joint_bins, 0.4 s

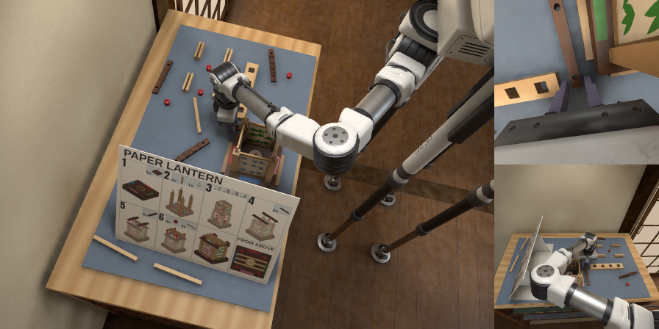R joints -68 90 107 108 -90 -81 -40, 657 123 824, -16 0 -99, -1 100 1, 30. Torso joints 676. Base. Camera 575 753 1852, 1 -44 -90, -97 -21 10

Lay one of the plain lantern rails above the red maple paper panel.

128 128 128 128 128 128 128 0 128 128 128 128
